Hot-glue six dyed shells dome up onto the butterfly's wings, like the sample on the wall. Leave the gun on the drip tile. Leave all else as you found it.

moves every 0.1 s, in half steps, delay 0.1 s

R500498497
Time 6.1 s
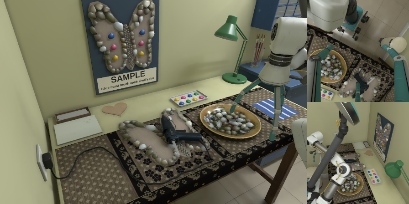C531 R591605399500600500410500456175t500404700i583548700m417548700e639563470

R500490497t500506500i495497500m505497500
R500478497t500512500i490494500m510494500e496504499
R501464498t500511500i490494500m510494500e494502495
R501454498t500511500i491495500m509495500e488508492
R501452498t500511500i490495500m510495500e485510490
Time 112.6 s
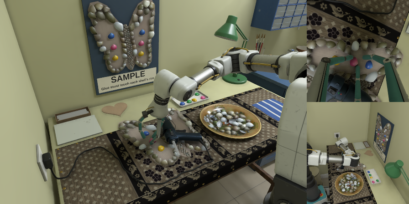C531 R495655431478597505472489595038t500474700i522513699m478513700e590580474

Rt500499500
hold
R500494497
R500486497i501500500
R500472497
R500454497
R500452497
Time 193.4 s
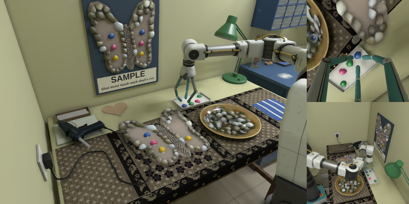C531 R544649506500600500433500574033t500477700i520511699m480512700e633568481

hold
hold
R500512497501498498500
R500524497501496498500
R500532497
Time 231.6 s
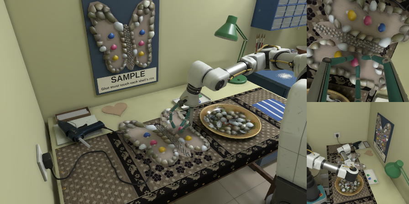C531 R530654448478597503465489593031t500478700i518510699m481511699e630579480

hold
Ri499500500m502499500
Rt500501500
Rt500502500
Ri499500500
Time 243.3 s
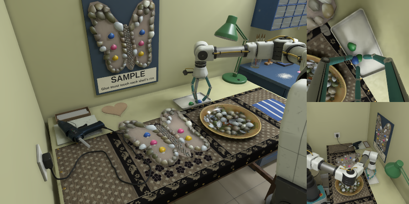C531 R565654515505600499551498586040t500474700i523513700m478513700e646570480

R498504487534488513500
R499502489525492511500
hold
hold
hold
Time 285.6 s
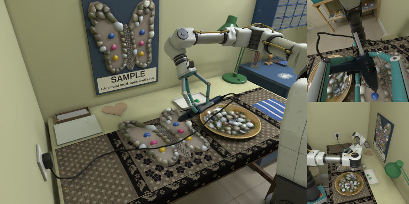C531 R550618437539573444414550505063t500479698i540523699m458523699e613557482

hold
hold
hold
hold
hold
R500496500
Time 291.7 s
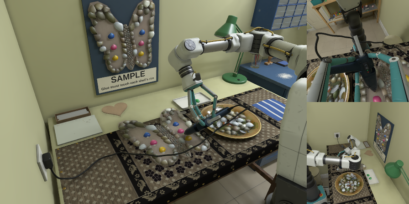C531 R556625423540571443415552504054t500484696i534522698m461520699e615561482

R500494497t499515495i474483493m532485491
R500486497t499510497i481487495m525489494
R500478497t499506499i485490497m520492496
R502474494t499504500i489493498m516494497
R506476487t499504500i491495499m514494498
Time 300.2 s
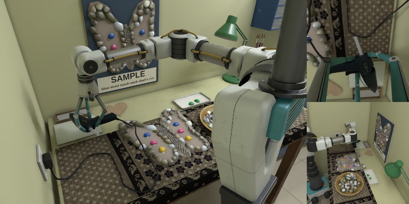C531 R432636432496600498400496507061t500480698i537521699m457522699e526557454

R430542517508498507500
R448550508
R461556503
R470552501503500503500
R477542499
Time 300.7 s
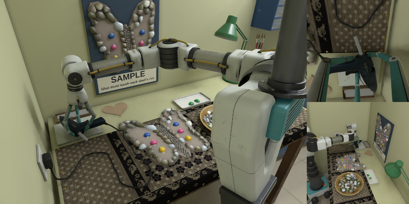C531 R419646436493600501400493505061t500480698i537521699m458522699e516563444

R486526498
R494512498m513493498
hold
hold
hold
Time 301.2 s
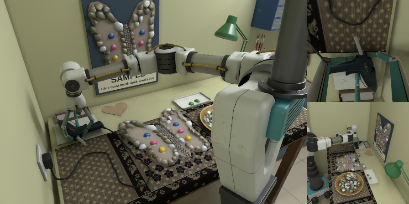C531 R416651436492600502400492505061t500480698i537521699m458522699e514567440

hold
hold
hold
R500496494
hold
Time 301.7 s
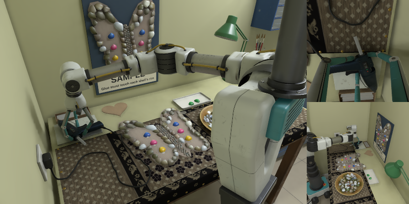C531 R416651436492600502400492505061t500480698i537521699m458522699e514567440

hold
R500498497
R500502497
R500506497
R501508498
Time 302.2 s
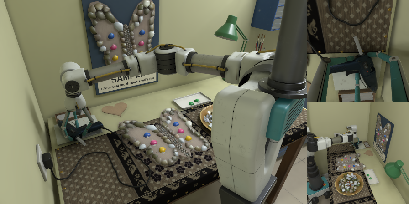C531 R416652436492600502400492505061t500480698i537521699m458522699e514567440

R501508498
R500496497
R500494497
hold
Rm510493499
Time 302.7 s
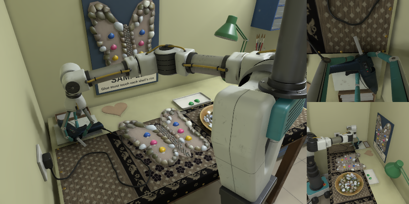C531 R416652436492600502400492505061t500479698i538520699m459522699e514567440

hold
Rm511492498
Rm510493499
Rt500502500i499501500m505497500
Rt500499500i501500500m500501500
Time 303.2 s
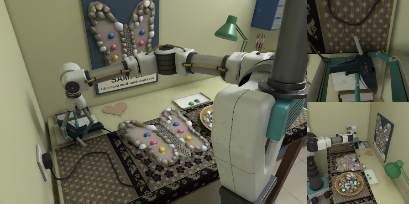C531 R416652436492600502400492505061t500479698i537521699m458522699e514567440

Rt500499500i501501500m500500499
Rt500498500i502502500m501499500
Rt500498500i502502500m500499500
Rt500497500i504503500m499500500
Rt500483500i509507500m494504500
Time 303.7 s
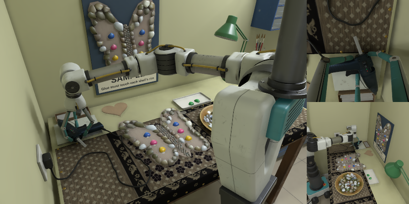C531 R416652435492600502400492505068t500476698i540521699m454525699e514567440

Rt500474501i515511500m488508500
Rt500474501i513509500m487509500
Ri506504500m492505500
Ri499500500m498501500
Ri497498500m502499500
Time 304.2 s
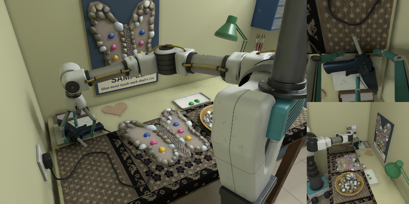C531 R416652436492600502400492505113t500444700i555532699m440534699e514567440

Ri496498500m503498500
Ri496498500m504498500
Ri496498500m504498500
Rm504498500
Rm504498500
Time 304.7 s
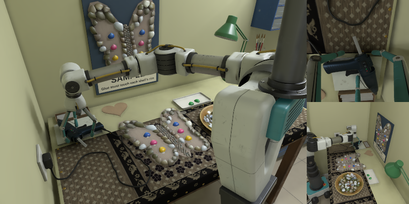C531 R416652435492600502400492505105t500444700i550529699m445531699e514567440

Rm504498500
hold
hold
R500478497
R504458498t500503500i497498500m503499500
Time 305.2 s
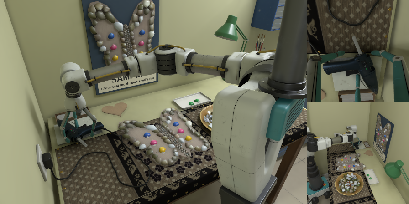C531 R416652436492600502400492505101t500444700i549528699m449529699e514567440

R519434503498506499500t500508500i493495500m508496500
R542426510497512495500t500512500i489494500m511494500
R575438523492524491500t500512500i489494500m511494500
R606458530489532485500t500512500i490494500m510494500e566474570
R629474537487538481500t500512500i490494500m510494500
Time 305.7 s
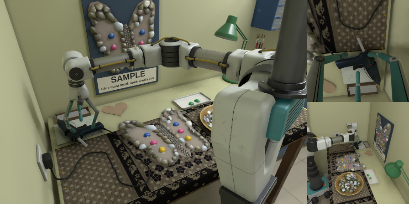C531 R424641438495600500401495514072t500459700i536521699m462522699e518562445

R636480541487540481500t500512500i490494500m510494500
R639484541487542481500t500512500i490494500m510494500
R639484541487542481500t500512500i490494500m510494500e599492566
R639488541486542480500t500512500i490494500m510494500e600492559
R641492539487540478500t500505500i491495500m510494500
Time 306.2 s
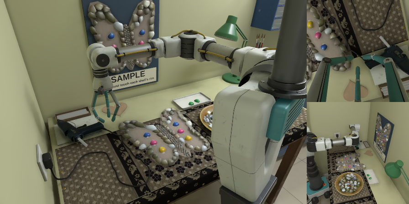C531 R452637446506599491409509541033t500479700i520511699m478512699e537559461

R641498539489540480500t500504500i496498500m504498500
R641504539487538481500i497498500m504498500
R639510541489538482500t500504499i496498499m504498499
R641516542489536482500t500509497i489494496m511494496e616508534
R639520541489534482500t500501500i499500500m501500500e617508527
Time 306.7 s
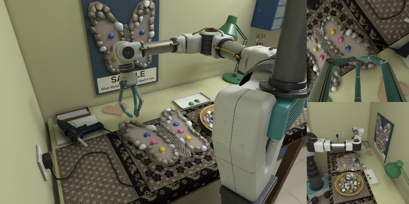C531 R480638453514597480425523562014t500487699i511506699m488507699e560559472

R639524541489534482500t500496502i504502502e619508521
R638526539489534482500e617510514
R638526539490534484500t500498500i502501501e617510508
R628524536490530487500e607510502
R613520531492528488500e593508499
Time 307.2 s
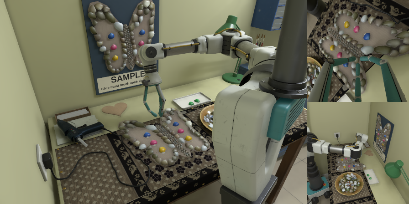C531 R509643461518593469445536576016t500486700i512507700m488507699e584561476

R590516524494522489500
R567512518495516490500
R539506510
hold
hold
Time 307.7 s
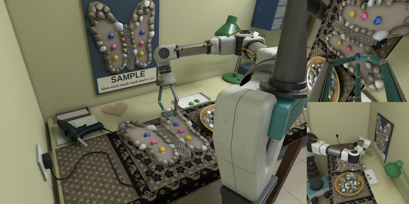C531 R524646466519591463457542580016t500485699i512507700m488507699e599562476

hold
hold
hold
hold
hold
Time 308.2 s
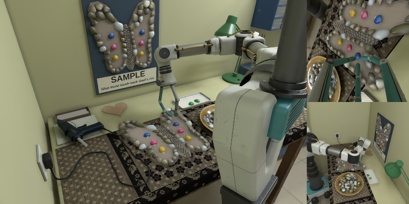C531 R524646466520591463458542580016t500485699i512507700m488507699e599562476

hold
hold
R504512495
R507526492
R508536491500502500500
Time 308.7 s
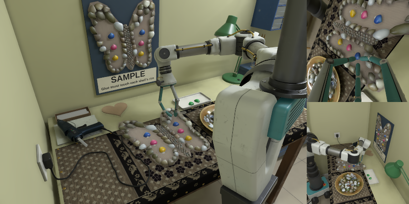C531 R525647466520591463458542580016t500485699i512507700m488507699e599562476

R507534492
R504532493
R504526493
R505518488
R507508485
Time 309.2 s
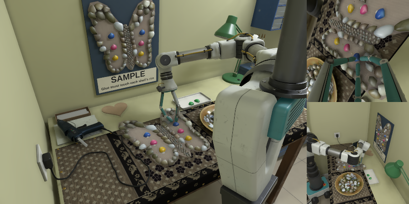C531 R526654465519591462458542580016t500485699i512507700m488507699e600565475

R507502482
R508500481
R508498481
R510498482
hold
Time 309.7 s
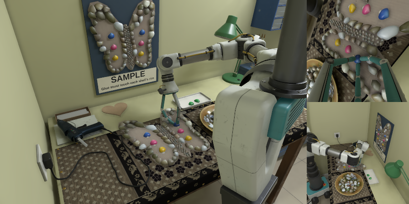C531 R527655462519591462458542580016t500485699i512507700m488507699e601566475

hold
R500492497
R498486499
R500476494
R502470483
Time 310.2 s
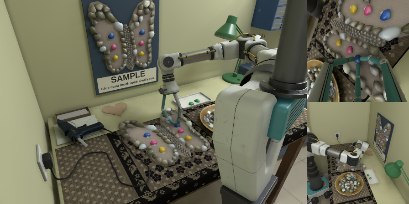C531 R528654461519591462458542580016t500485699i512507700m488507699e602565475

R509476462
R511486444e515492497
R512500447
R510510458
R507518474
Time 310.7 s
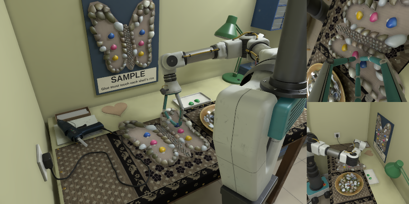C531 R529651453519591463458542581016t500485699i512507700m488507699e605564475

R504522483
R505516485
R507510482
R508502481
R508498481
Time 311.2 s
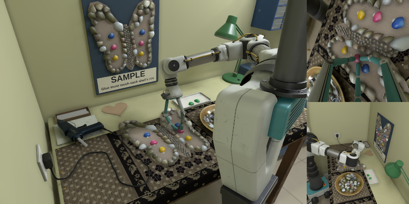C531 R531655450519591462458542580016t500485699i512507700m488507699e605565474

R508498481
R508498481
hold
hold
R501492498
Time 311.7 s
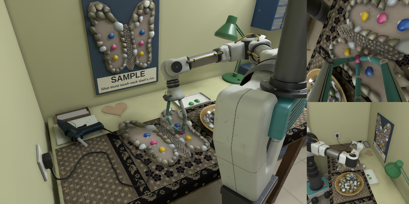C531 R532655447519591462458542580016t500485699i512507700m488507699e607565474

R499486502
R501476496
R506470487
R517476467
R528486453
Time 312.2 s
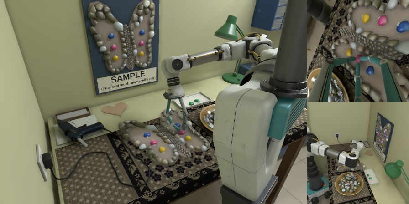C531 R533652446519591462458542581016t500485699i512507700m488507699e608565474

R529500451
R522508459
R515518473
R509522484
R506518487
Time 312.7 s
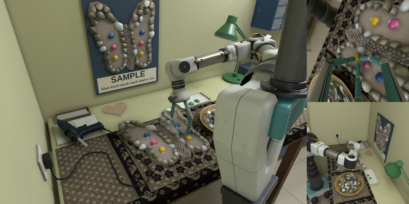C531 R537653439519591462458542581016t500485699i512507700m488507699e612565473

R506510484
R507504482
R508500481e507496498
R508498481
R507498482
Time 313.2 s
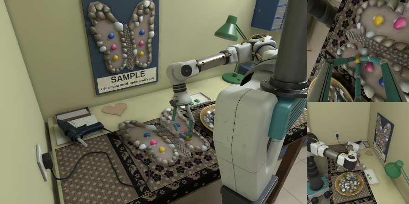C531 R539655436519591462458542580016t500485699i512507700m488507699e613566473

R507498485
hold
R500492497
R499486502
R500470503
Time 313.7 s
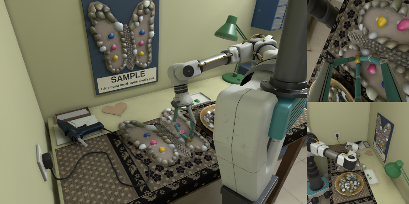C531 R540655434519591462458542580016t500485699i512507700m488507699e614565472

R507456504
R519438506
R528430508
R529434509
R526446509
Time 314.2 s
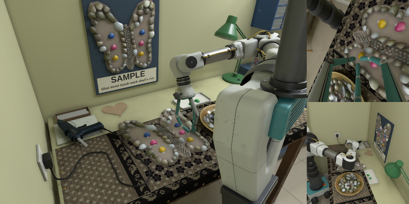C531 R542645436519591463458542581016t500485699i512507700m488507699e617562472

R517466504
hold
hold
hold
hold
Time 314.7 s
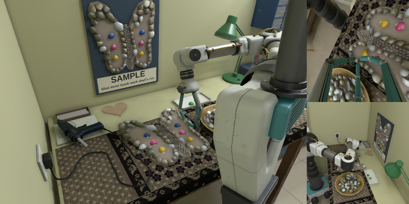C531 R545640437519591462458542580016t500485699i512507700m488507699e622560470

R503496508503506500500t500494500i505503500m495503500
R506498521506512500500t500493500i506504500m494503500
R512498542510522498500
R517500560513530498500
R522502579515538497500
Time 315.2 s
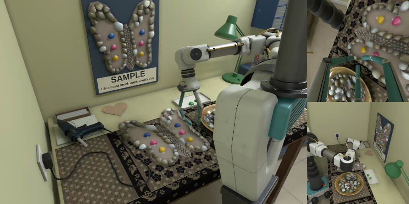C531 R547640443516592464467539586029t500479699i518511700m482510699e625559469

R525502590517542499500
R526504599518546497500
R527504600518546497500
R529504601518546497500
R529504601518546497500
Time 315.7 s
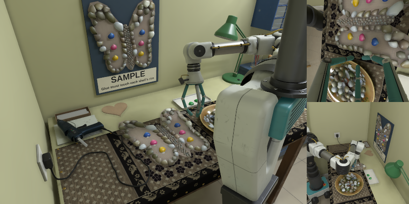C531 R550641461509595470493530595030t500479699i518511700m482510699e633559465

R527502600518546497500
R526502602518546497500
R526504602520546499500
R526504602521546497500e515494492
R526504602520546496500
